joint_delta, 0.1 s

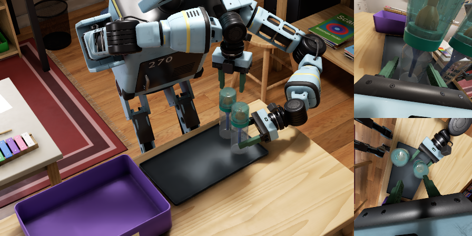R joints 151 4 -101 83 -56 86 122, 454 48 262, 0 1 -100, 73 68 0, 52. L joints 85 44 -74 94 143 -52 93, 476 59 62, -17 -95 -25, -98 17 0, 73. Torso joints 386. Base. Camera 1628 -624 1277, -71 29 -64, 42 91 -6

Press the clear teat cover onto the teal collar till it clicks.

R527562513611512488547510 L491523517484513462481500 B500500500
